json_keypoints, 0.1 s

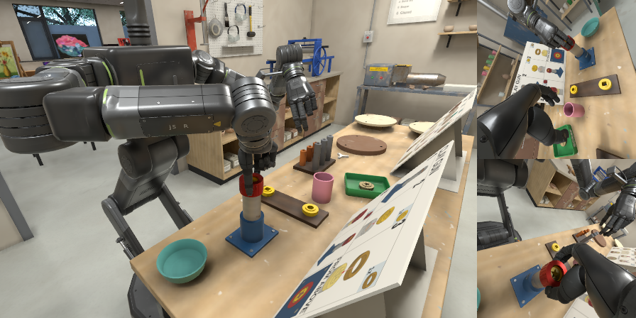R 466 -81 964, 0 -1 -100, -45 89 -1, 48, tips 15 15 124, 24 78 125, 6 78 125, -10 40 60, -21 39 54. L 454 212 1023, 26 14 -96, -48 88 0, 58, tips 15 -10 124, 24 -83 125, 6 -83 125, -10 -40 66, -22 -39 60. Base. Camera 739 -473 1247, -56 71 -42, 80 60 -4
{"right": {"points": [465.6, -79.6, 1084.4, 481.0, -111.5, 964.9, 450.4, -50.8, 964.0], "thumb": [14.5, 14.7, 124.4], "index": [23.7, 77.6, 125.3], "middle": [6.0, 77.8, 124.9], "ring": [-9.5, 39.8, 60.1], "little": [-20.8, 39.0, 54.1]}, "left": {"points": [423.0, 195.7, 1137.4, 435.7, 246.7, 1022.7, 473.0, 177.9, 1022.9], "thumb": [14.6, -10.2, 124.3], "index": [24.1, -83.4, 125.2], "middle": [6.5, -83.3, 125.1], "ring": [-9.8, -40.2, 66.4], "little": [-21.6, -39.5, 59.5]}, "base": [0.0, 0.0, 0.000]}

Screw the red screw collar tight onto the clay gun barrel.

{"right": {"points": [465.6, -80.4, 1084.5, 465.2, -107.5, 964.7, 466.2, -54.7, 964.4], "thumb": [16.5, 28.3, 122.4], "index": [22.7, 70.6, 124.3], "middle": [6.0, 71.3, 123.8], "ring": [-9.6, 40.0, 58.7], "little": [-20.5, 39.0, 52.9]}, "left": {"points": [423.0, 195.6, 1137.3, 435.8, 246.6, 1022.6, 473.0, 178.1, 1022.8], "thumb": [14.7, -10.2, 124.3], "index": [24.0, -82.8, 125.2], "middle": [6.5, -82.9, 125.1], "ring": [-9.8, -40.4, 65.9], "little": [-21.1, -39.5, 58.9]}, "base": [-0.1, -0.1, 0.000]}
